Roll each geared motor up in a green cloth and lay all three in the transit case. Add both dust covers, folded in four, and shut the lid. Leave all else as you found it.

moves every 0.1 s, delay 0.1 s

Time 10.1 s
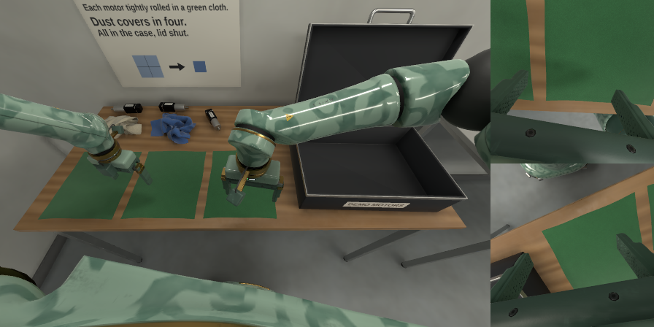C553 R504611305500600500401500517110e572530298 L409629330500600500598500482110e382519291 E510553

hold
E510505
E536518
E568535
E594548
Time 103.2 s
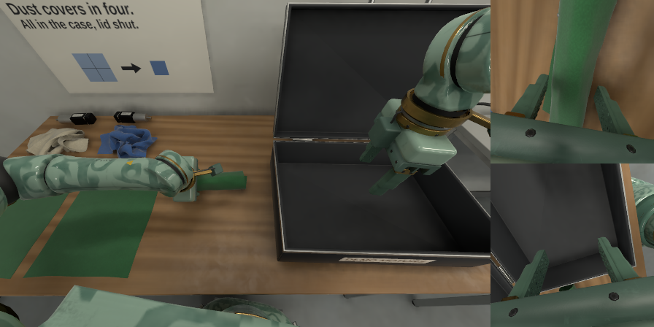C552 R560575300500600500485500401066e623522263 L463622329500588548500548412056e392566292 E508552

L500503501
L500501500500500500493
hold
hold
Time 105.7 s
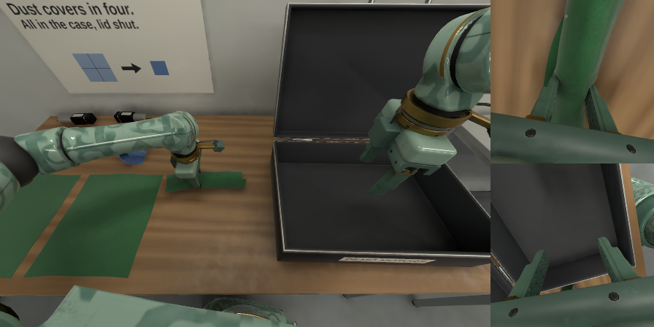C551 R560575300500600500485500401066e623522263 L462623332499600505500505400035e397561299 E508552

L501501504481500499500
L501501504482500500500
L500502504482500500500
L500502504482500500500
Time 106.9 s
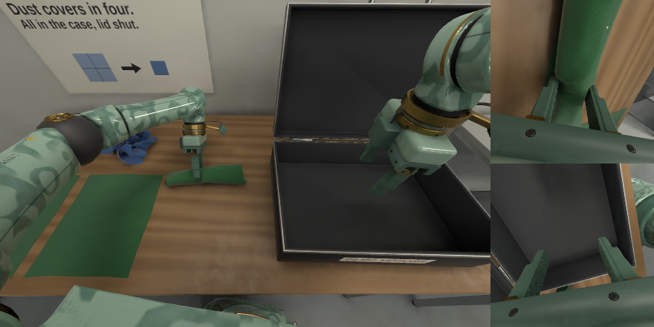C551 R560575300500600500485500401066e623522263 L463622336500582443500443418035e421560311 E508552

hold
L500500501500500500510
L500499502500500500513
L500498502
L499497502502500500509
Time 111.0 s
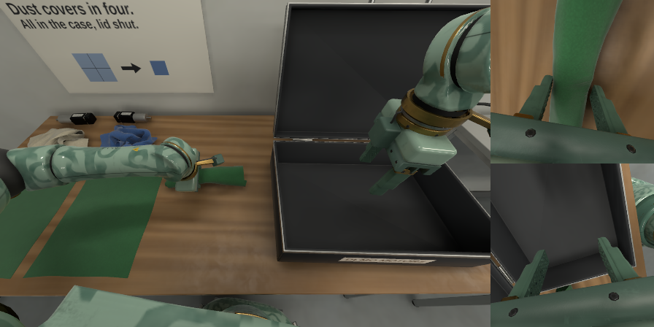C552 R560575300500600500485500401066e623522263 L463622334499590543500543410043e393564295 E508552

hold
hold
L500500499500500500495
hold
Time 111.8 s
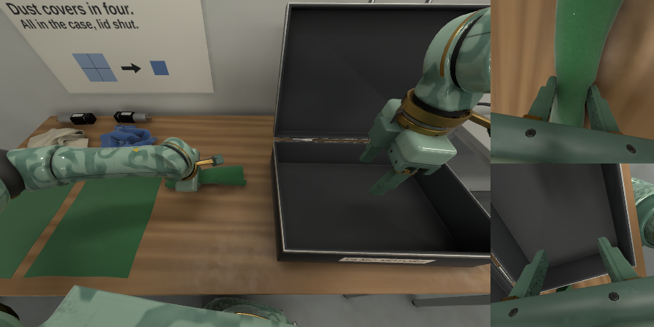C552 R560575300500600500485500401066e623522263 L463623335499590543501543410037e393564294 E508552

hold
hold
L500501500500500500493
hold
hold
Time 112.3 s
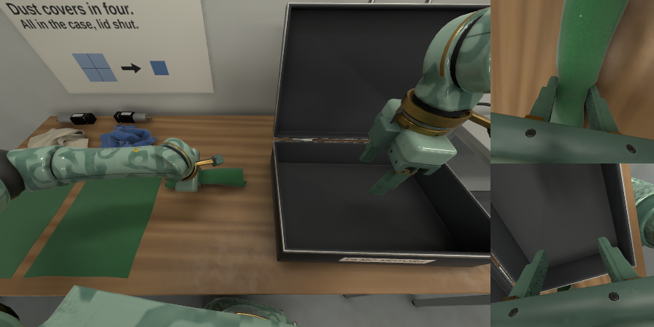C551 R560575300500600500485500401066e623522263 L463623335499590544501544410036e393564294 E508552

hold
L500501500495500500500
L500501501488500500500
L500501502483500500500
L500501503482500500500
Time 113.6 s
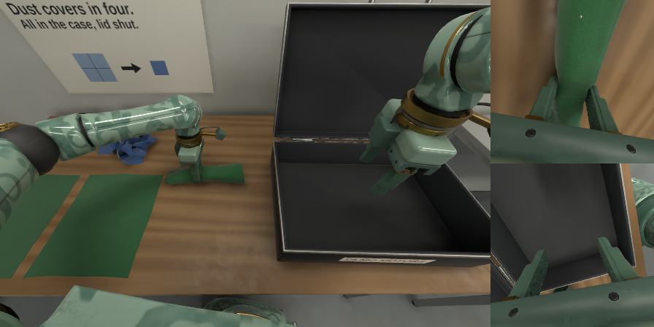C552 R560575300500600500485500401066e623522263 L463623337499598482501482402037e405559304 E508552

L500499503483500500500
L500499503482500500500
L500499502486500500500
hold
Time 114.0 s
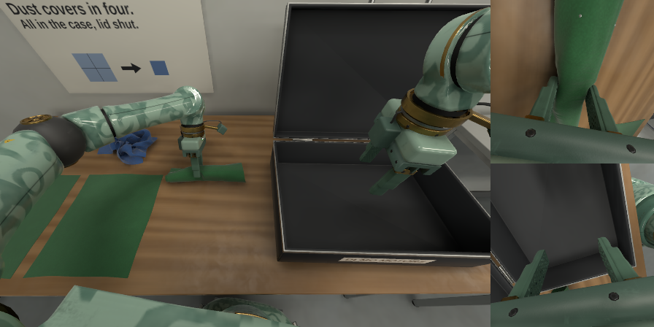C552 R560575300500600500485500401066e623522263 L463623339500590457501457410036e416559309 E508552

hold
R499499499
hold
hold
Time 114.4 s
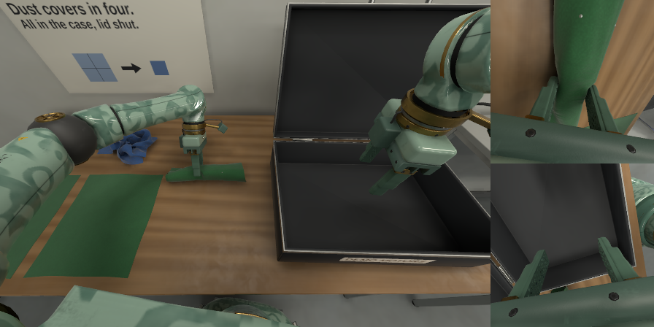C551 R560575300500600500485500401066e623522263 L463623339499588452501452412036e419559310 E508552

R498502500 L500498500500500499510
R497504501 L500497501500500499514
R496505501 L500496502
R496505501 L501496502500500500508
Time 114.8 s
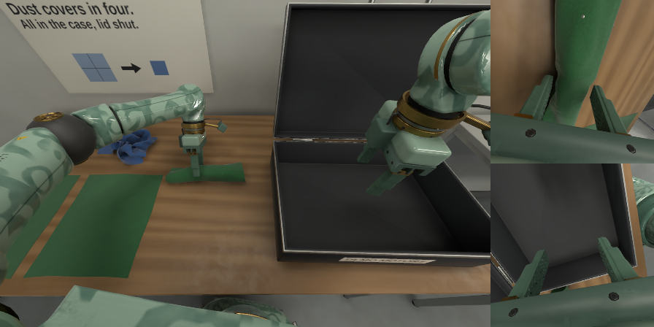C552 R560576301500600500485500401066e622522264 L463622339500588452500452412050e418559310 E508552

R496505501 L501493503502500500500
R496504501 L500490503505500500508
R495504500 L499488504507500500500
R495504500 L499488502508500500500
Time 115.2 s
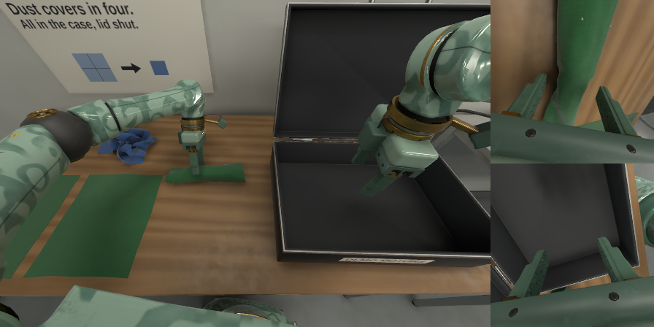C552 R558578301500600500485500401066e621523266 L463619341500590456500456410066e417557310 E508552

R496505501 L497485497510500500500
R496505501 L495482491514500500500
R495505500 L493479488516500500500
R496504500 L492479487516501500500
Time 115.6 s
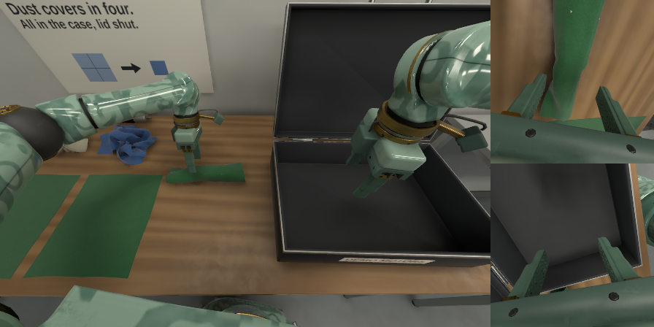C552 R556580302500600500485500401066e620524267 L461612339500596473500473404066e408553307 E508552

R496504501 L488480485512500500500
R496505502500500500503 L484481483508500500500
R496505501 L481482482506500500500
R496505501 L481483482506500500500
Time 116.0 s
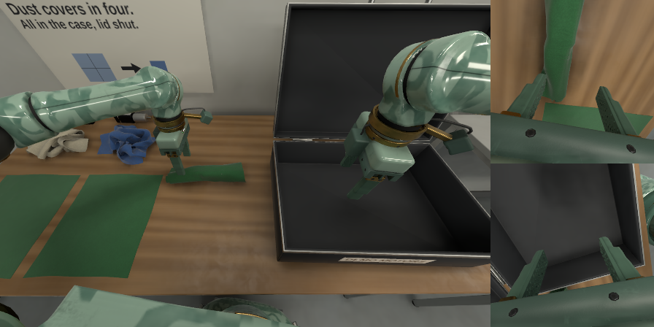C552 R554582302500600500485500401069e619525269 L456604332500600491500491400066e395549301 E508552

R496504501 L481482482506500500500
R496504501 L482483483505500500500
L488490489
R499501500 L495497496500500500500
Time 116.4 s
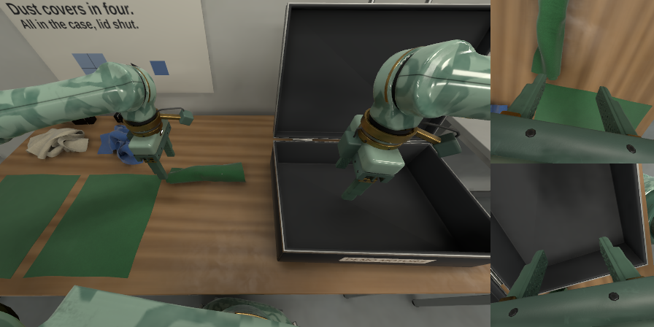C551 R552584303500600500485500401069e618527271 L448597325500600500500500400066e384545292 E508552

hold
hold
B500501501
B500506510
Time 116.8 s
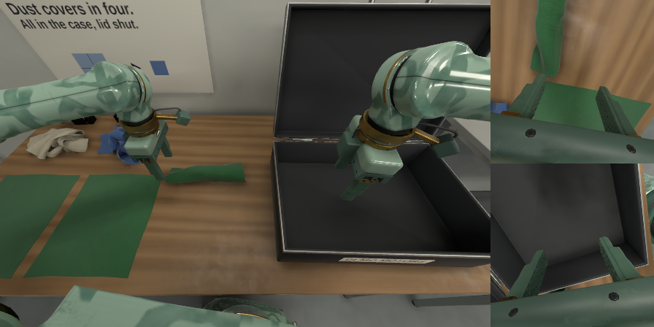C552 R552585303500600500485500401069e617527271 L447597325500600500500500400066e383544291 E508552

B500516527
B500526544
B500533556
B499535560
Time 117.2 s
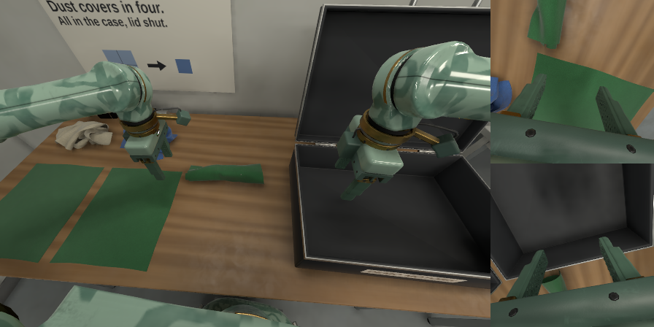C552 R552585303500600500485500401069e620527268 L447597325500600499500499400066e386544293 E508552

L501499499 B499534557
B499528546
B500517529
hold
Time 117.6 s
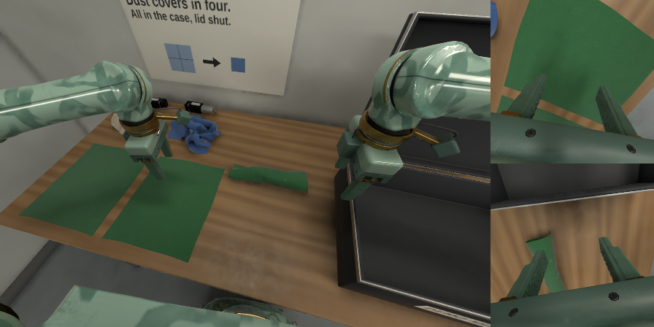C552 R553584303500600500485500401069e620527269 L448597325501600499500499400066e386544292 E508552

hold
hold
R499499499
hold
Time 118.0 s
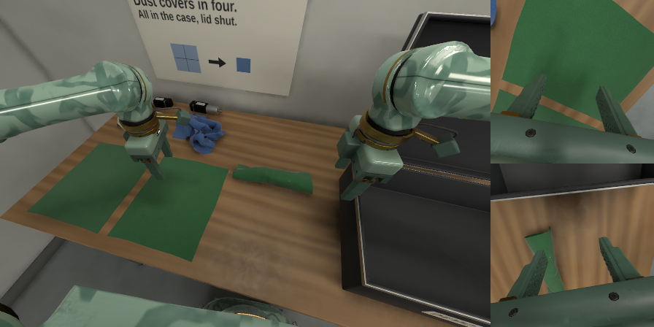C551 R552585303500600500485500401069e617527271 L447597325500600499500499400066e383544291 E508552

hold
hold
hold
hold
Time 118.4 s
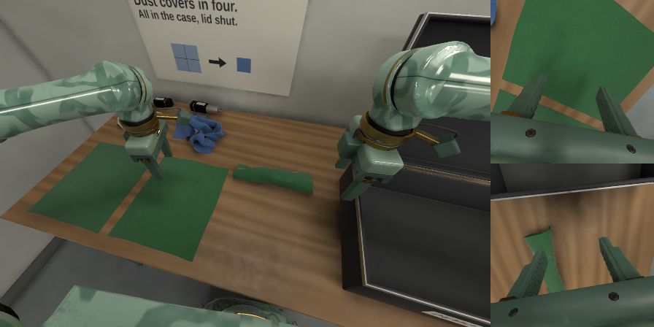C552 R552585303500600500485500401069e617527271 L447597325500600499500499400066e383544291 E508552

hold
E495500
E475497
E446493
E422490
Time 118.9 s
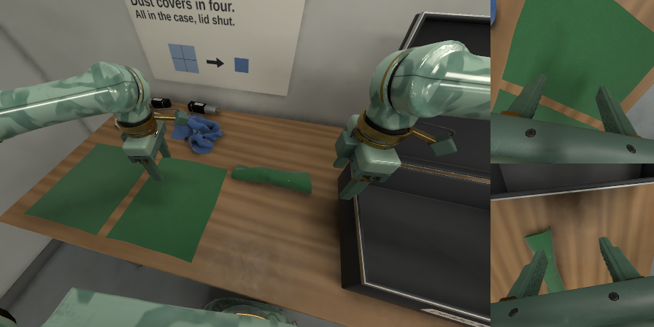C551 R550585304500600500488500401069e616527274 L445597324500600499503499400066e382544288 E507551

E418490
E436492
hold
hold
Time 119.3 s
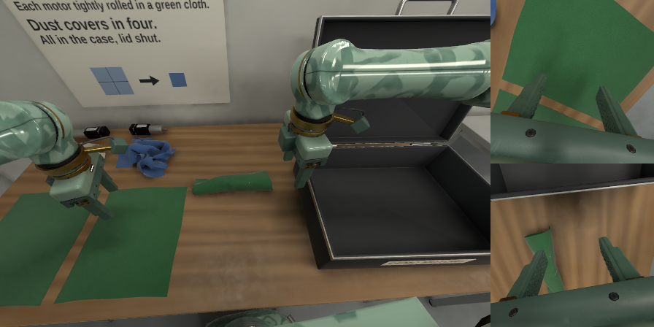C549 R525585316500600500519500402069e597527307 L419598301501600500534499406066e370545248 E489549

hold
hold
hold
hold
R498501501
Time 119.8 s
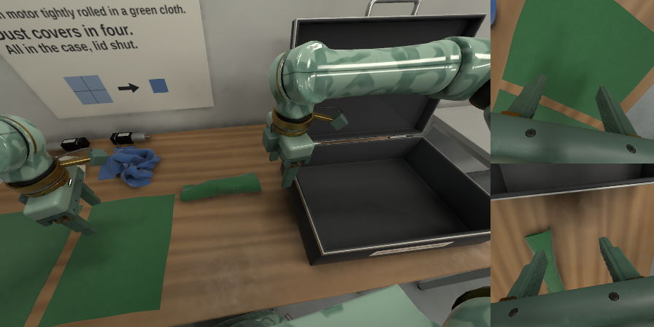C549 R520586317500600500524500403069e593528313 L415598297501600500539499408066e369545241 E486549

R486509507500502500500
R472518514500504500503
R465523518500505500500
R464523519500504500500
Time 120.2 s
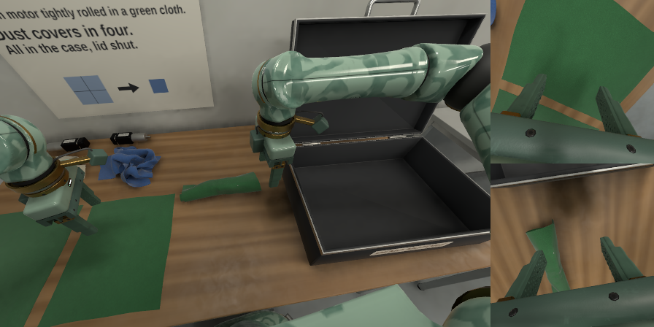C549 R512591321500600500521499402072e587530316 L415598297500600500539499408066e369545241 E486549

R465522518501504501500
R466522517501504501500
R471524514501503501500
R477525510
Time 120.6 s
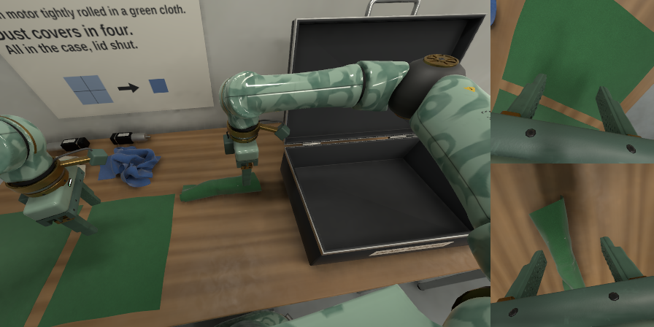C549 R498601329501600499515499401072e571536320 L415598297500600500539499408066e369545241 E486549

R480525507
R480524507
R480525507
R481523507
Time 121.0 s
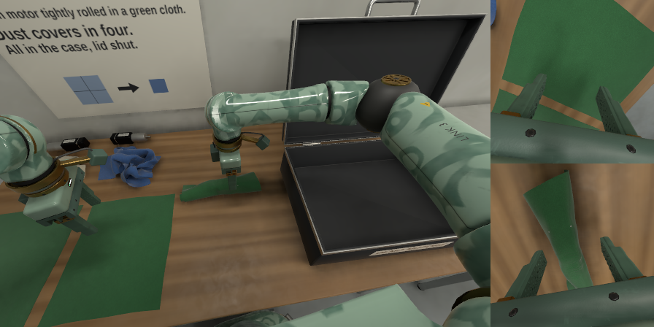C549 R489612332500600500515500401072e561544321 L415598297500600500539499408066e369545241 E486549

R488514504
R496505501
R500500500
R500499500500500500500
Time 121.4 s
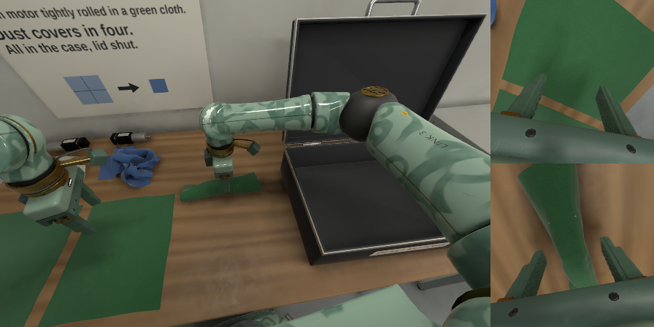C549 R485617334500600500515500401072e555548320 L415598297501600500539499408066e369545241 E486549

hold
hold
R500507499500500500496
R500515500500500500493
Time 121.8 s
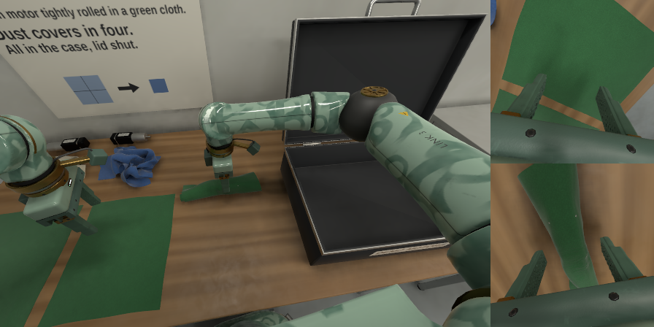C549 R485617334500600500515500401072e555548320 L415598297501600500539499408066e369545241 E486549

R499520500500499500495
R499519500500499500493
R499518500501499500500
R499517499
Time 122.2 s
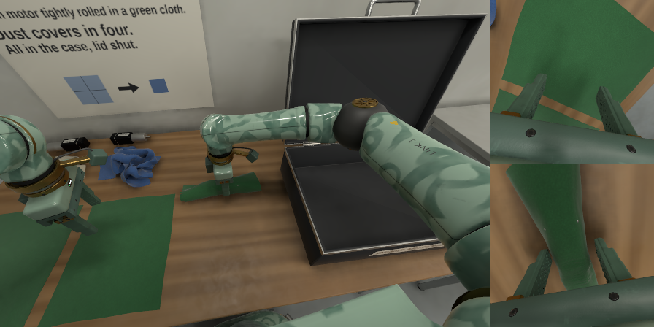C549 R485625334500600500516499401058e554553320 L415598297501600500539499408066e369545241 E486549

R500511499
R500503500
hold
R500499500500500500494
hold
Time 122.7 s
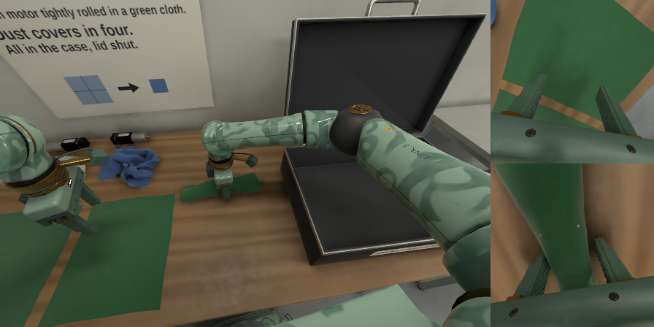C549 R484629334500600500516500401058e553556319 L415598297501600500539499408066e369545241 E486549

hold
hold
R500499499500500500494
hold
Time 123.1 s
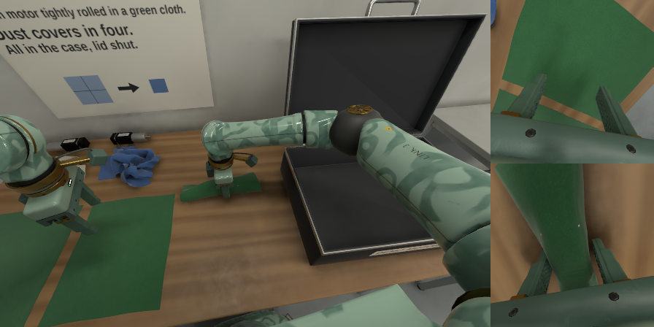C549 R484629334500600500516500401052e553556319 L415598297501600500539499408066e369545241 E486549

hold
R500500499500500500497
hold
R500500499500500501497
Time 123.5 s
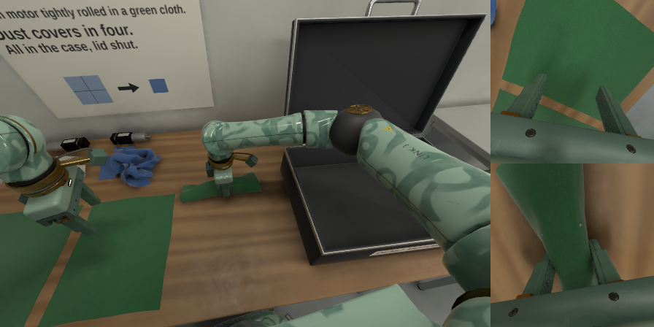C549 R484629334500600500516500401043e553556319 L415598297501600500539499408066e369545241 E486549

hold
hold
hold
R500500499500500499495
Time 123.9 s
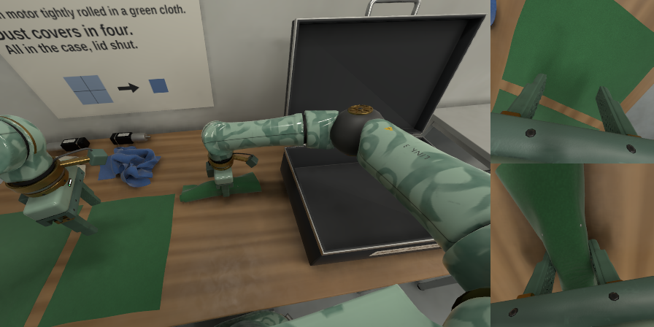C549 R484629334500600500516500401042e553556319 L415598297501600500539499408066e369545241 E486549

hold
R500500499500500500493
R500500499500500501504
hold
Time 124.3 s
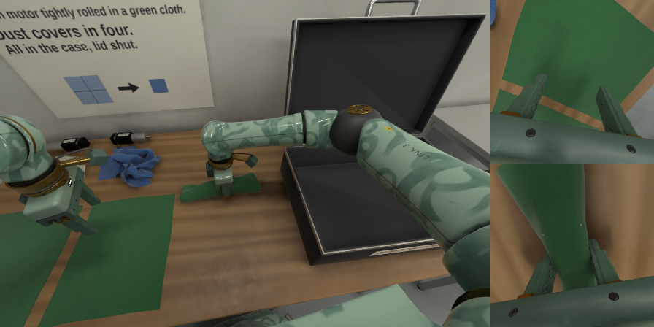C549 R484629334500600500516500401041e553556319 L415598297501600500539499408066e369545241 E486549

hold
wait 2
R500496500
R500493500
R500490500500500500500
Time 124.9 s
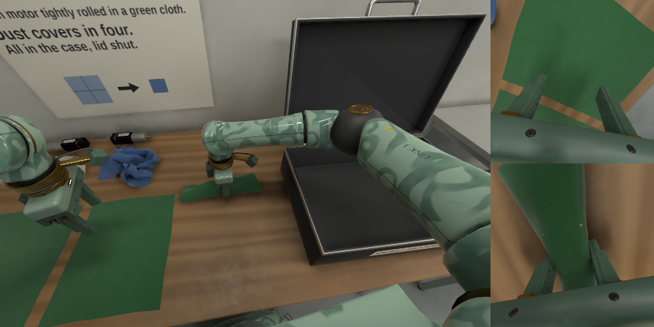C549 R484628334500600500516500401041e553556319 L415598297501600500539499408066e369545241 E486549

R501487500
R505480498
R508472497
R510466496
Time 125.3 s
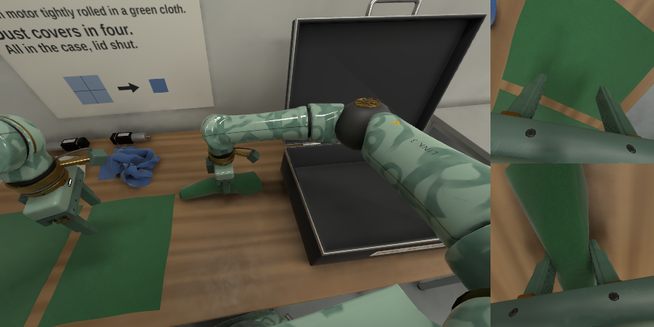C549 R486623333500600500516500401041e555553319 L415598297501600500539499408066e369545241 E486549

R510468496
R506480497
R502492499
hold
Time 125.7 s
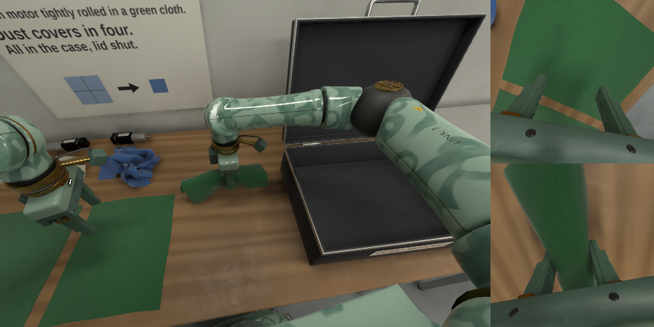C549 R489613332500600500516500401041e559546321 L415598297501600500539499408066e369545241 E486549

hold
hold
hold
hold
